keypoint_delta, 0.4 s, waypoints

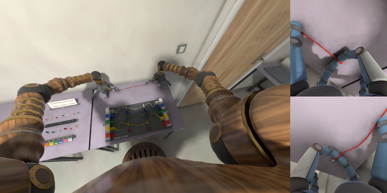R 151 901 721, -1 100 0, 6 0 100, 3, tips 0 -12 160, 140 0 162, 0 11 160, -135 0 166. L -413 902 590, 0 100 0, 30 0 -95, 4, tips 0 11 160, 137 0 165, 0 -12 160, -137 0 164. Base. Camera 1754, 0 85 53, 100 0 0

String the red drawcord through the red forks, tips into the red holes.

R496457500503501504502501495t500518484i487500508m500473475r513500508 L503457501499501503502501495t500484485i487500508m500526475r513500508 B500500500
